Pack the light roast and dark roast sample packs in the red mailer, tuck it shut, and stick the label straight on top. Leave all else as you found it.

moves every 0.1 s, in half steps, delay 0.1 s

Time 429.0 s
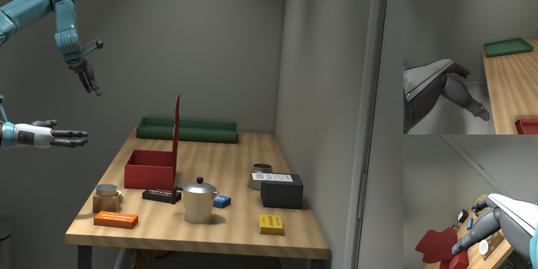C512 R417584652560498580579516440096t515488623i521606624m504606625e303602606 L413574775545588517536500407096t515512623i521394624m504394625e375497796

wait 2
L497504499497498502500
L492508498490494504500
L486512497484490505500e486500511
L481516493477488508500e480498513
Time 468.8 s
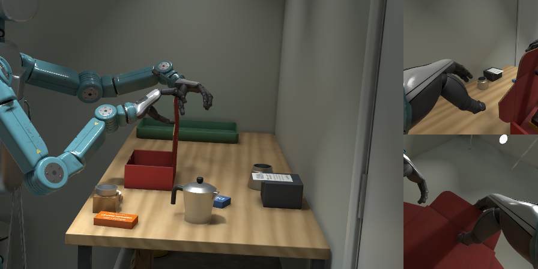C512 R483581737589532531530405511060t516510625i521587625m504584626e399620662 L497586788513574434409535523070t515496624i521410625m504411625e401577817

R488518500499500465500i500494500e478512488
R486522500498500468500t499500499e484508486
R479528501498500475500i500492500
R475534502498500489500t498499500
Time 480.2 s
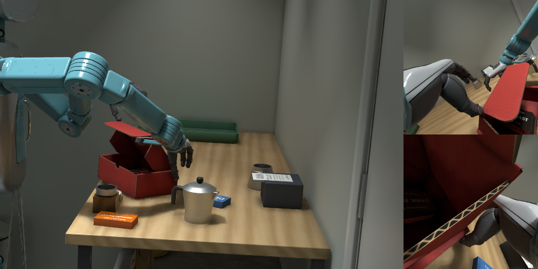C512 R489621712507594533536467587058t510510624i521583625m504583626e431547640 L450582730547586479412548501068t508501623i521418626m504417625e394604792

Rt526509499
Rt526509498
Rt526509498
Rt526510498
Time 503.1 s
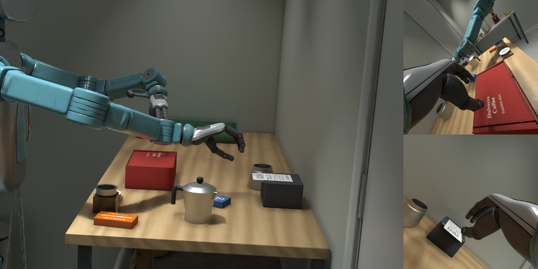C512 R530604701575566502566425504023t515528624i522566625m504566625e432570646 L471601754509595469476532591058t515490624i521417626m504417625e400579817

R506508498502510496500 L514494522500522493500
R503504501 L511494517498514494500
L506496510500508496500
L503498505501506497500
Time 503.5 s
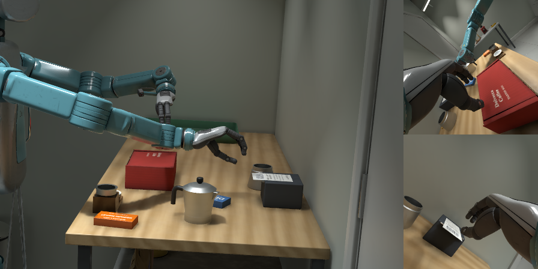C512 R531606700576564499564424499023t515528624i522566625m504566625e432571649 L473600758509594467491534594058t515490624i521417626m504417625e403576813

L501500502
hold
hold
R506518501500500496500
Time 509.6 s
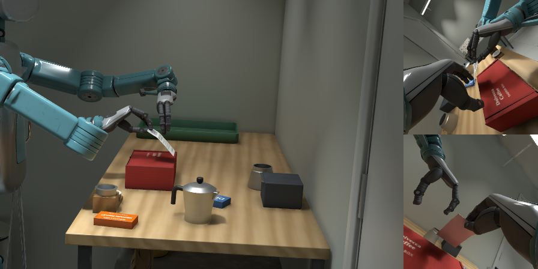C512 R462596735591542500542409500000t514543623i519553625m504554624e426593665 L474600759509594467493534594058t515490624i521417626m504417625e404576813

hold
hold
R491512501500496500500e490518495 L503506482
R482524502e479534490 L507512462
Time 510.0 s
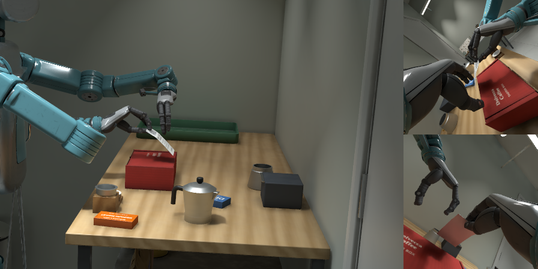C512 R462597736591542500542409500000t514543623i519553625m504554624e425595664 L474600758509594467493534594058t515490624i521417626m504417625e404576812

R486528500500496500500e476534492 L510518441
R493524500501498502500e481526493 L512520430
R491522501500498507500e483524496 L513524423
R486522500500500514500e482524497 L513526423
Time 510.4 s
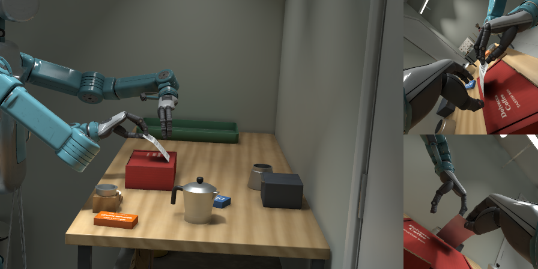C512 R459602736590543502543410501000t514543623i519553625m504554624e420601663 L476604746509594467493534594058t515490624i521417626m504417625e407577803

R486526500499500520500e475528497 L511524429
R486532500499500524500e470534498 L509526440
R488532500501500523500t502513495i501487494m500495498e473530498 L509528454500498500500
R493526500500500519500e478522500 L507530467
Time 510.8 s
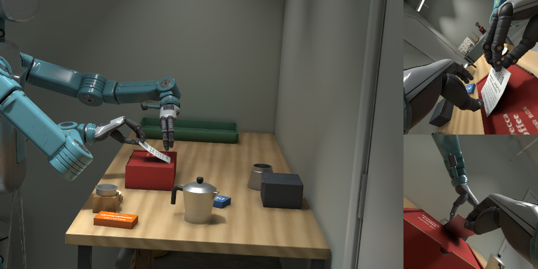C512 R455609736583556502556417501000t514543623i519553625m504554624e415608662 L478610731509594467493534594058t515490624i521417626m504417625e409577792

R496514500 L503526479
L501522487
Ri499489495 L501512494
hold
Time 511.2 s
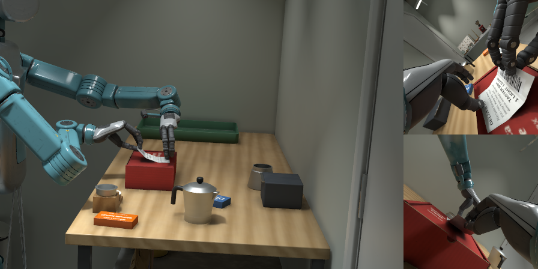C512 R454612736579561502561421501000t515543623i522552625m504554625e413609662 L479614727509594467492534594058t515490624i521417626m504417625e409577788

hold
L500488504t500494500i500505500m500506500
L497472514t500489500i500511500m500511500e500490526
L489470535t500488500i500512500m500512500e495498551
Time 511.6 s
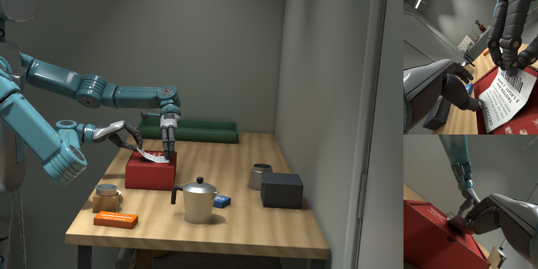C512 R455612736579561502561421501000t515543623i523552625m504554625e413609662 L479612728509594467492533594053t515488624i521419626m504419625e409576791

L482482554t500489500i500512500m500512500
L479494563t500490500i500506500m500507500
L478496566t500492500i500506500m500505500
L477498567t500497500i500504500m500504500
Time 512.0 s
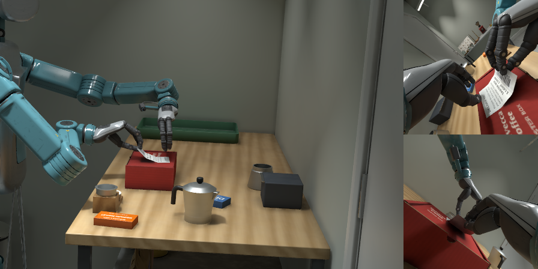C512 R454612736579561502561421501000t515543623i523552625m504554625e413609662 L475609739509594467492534594027t515474624i521432626m504432625e406579804

L478500566t500501500i500502500m500501500
L479502563t500496499i500504499m500503500
L481506560t500498500i500501500m500501500
L488520544t500497499i500503499
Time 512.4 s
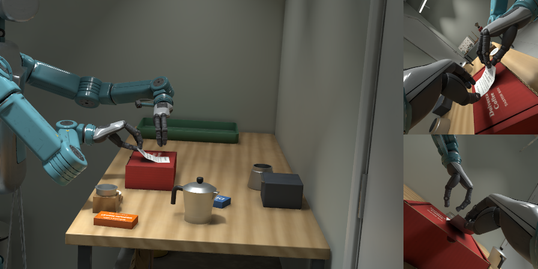C512 R454612736579561502561421501000t515543623i523552625m504554625e413609662 L471609753509594467492534594021t515471624i521436625m504435625e401582814

L495532525t500500501i500499500
R500502500501500502500 L498534511t500501500
L499526506
R500500500 L499514503
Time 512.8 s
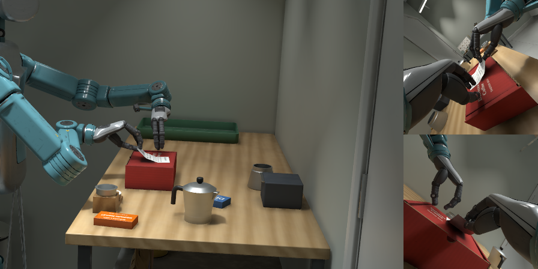C512 R454612736579562502562421501000t515543623i523552625m504554625e413609662 L469615758509594467492534594020t515471624i521436625m504436625e399585816

Rt502514495m501494497 L500506500
hold
hold
R509490499500500496500e494506499
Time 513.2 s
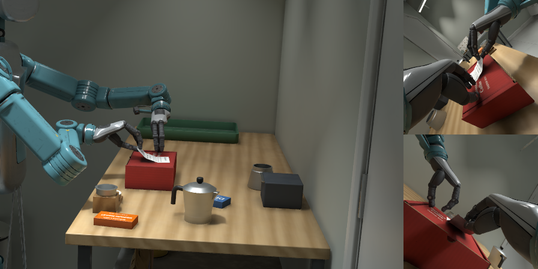C512 R454612736579562502562421501000t515543623i523552625m505554625e413609662 L469616758509594467492534594020t515471624i521436625m504436625e399585815

R516480499498500489500e491510496 Lt500500501e500494504
R521474499499502487500
R522468498499502484500
R523466499501502483500 Lt500501500
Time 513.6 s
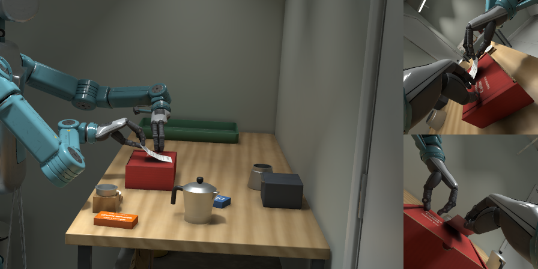C512 R458607736583556501556417501000t516543624i523552625m505554625e413609662 L469616758509594467492534594019t515470625i521436625m504436625e399584816

R525466498502502485500t503513494m500493496
R526466500501500487500
R526466500500500488500
R528468499499500491500
